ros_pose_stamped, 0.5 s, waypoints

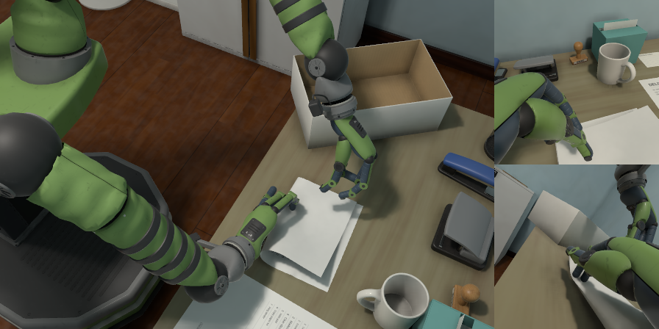R 673 101 -15, 11 53 -84, 17 82 54, 0, tips 54 104 113, 23 92 144, 6 93 143. L 760 176 93, -8 -45 -89, -99 -5 11, 8, tips 16 -24 147, 15 -61 144, 6 -33 80. Camera 865 -338 909, -28 49 -82, 88 48 -2
right_pose: {position: {x: 0.6729, y: 0.1008, z: -0.0152}, orientation: {x: 0.098, y: 0.955, z: 0.279, w: 0.029}}
right_gripper: {position: 0.0000}
right_thumb: {thumb_x: 0.0536, thumb_y: 0.1036, thumb_z: 0.1127}
right_index: {index_x: 0.0229, index_y: 0.0924, index_z: 0.1435}
right_middle: {middle_x: 0.0060, middle_y: 0.0934, middle_z: 0.1435}
left_pose: {position: {x: 0.7604, y: 0.1761, z: 0.0927}, orientation: {x: 0.712, y: -0.663, z: 0.127, w: 0.195}}
left_gripper: {position: 0.0078}
left_thumb: {thumb_x: 0.0163, thumb_y: -0.0239, thumb_z: 0.1466}
left_index: {index_x: 0.0149, index_y: -0.0609, index_z: 0.1437}
left_middle: {middle_x: 0.0061, middle_y: -0.0325, middle_z: 0.0799}

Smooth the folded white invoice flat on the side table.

right_pose: {position: {x: 0.6723, y: 0.1006, z: -0.0174}, orientation: {x: 0.097, y: 0.956, z: 0.275, w: 0.029}}
right_index: {index_x: 0.0231, index_y: 0.0918, index_z: 0.1433}
right_middle: {middle_x: 0.0062, middle_y: 0.0914, middle_z: 0.1438}
left_pose: {position: {x: 0.7002, y: 0.2019, z: 0.0430}, orientation: {x: 0.689, y: -0.697, z: 0.195, w: 0.025}}
left_thumb: {thumb_x: 0.0148, thumb_y: -0.0203, thumb_z: 0.1462}
left_index: {index_x: 0.0148, index_y: -0.0604, index_z: 0.1436}
left_middle: {middle_x: 0.0061, middle_y: -0.0332, middle_z: 0.0819}
